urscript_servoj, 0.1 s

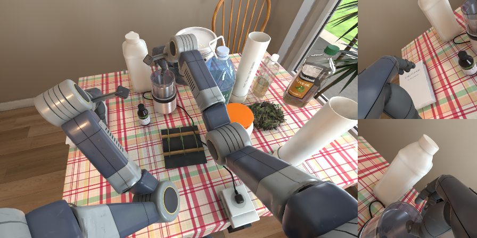R joints -20 62 -5 47 11 -59 -8, 708 80 217, 21 12 -97, 84 49 24, 20, tips 15 22 124, 15 71 125, 7 43 74, -10 40 66, -22 39 59. L joints -48 43 56 125 -38 -98 -18, 452 240 232, 9 3 -100, -93 -34 -9, 96, tips 15 19 119, 21 -113 121, 4 -113 122, -12 -114 117, -28 -111 97. Torso joints 560. Base. Head 0 53. Camera 109 0 663, 60 0 -80, 0 -100 0
servoj([-0.3446, 1.0883, -0.0852, 0.8252, 0.1854, -1.0272, -0.1316]) # right
rq_move(201) # right
set_thumb([0.015, 0.022, 0.124]) # right
set_index([0.015, 0.071, 0.125]) # right
set_middle([0.007, 0.043, 0.074]) # right
set_ring([-0.010, 0.040, 0.066]) # right
set_little([-0.022, 0.039, 0.059]) # right
servoj([-0.8361, 0.7422, 0.9828, 2.1898, -0.6566, -1.7051, -0.3114]) # left
rq_move(0) # left
set_thumb([0.015, 0.019, 0.119]) # left
set_index([0.021, -0.113, 0.121]) # left
set_middle([0.004, -0.113, 0.122]) # left
set_ring([-0.012, -0.114, 0.117]) # left
set_little([-0.028, -0.111, 0.097]) # left
set_torso([0.560])
set_base([0.000, 0.000, 0.0000])
set_head([0.0001, 0.9206])

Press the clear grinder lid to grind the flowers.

servoj([-0.3441, 1.0668, -0.0847, 0.8208, 0.1864, -1.0005, -0.1355]) # right
set_ring([-0.010, 0.040, 0.065]) # right
set_little([-0.021, 0.039, 0.060]) # right
servoj([-0.8348, 0.7428, 0.9830, 2.1868, -0.6560, -1.7038, -0.3111]) # left
set_thumb([0.015, 0.020, 0.119]) # left
set_index([0.021, -0.115, 0.120]) # left
set_little([-0.028, -0.112, 0.097]) # left
set_head([-0.0012, 0.9204])
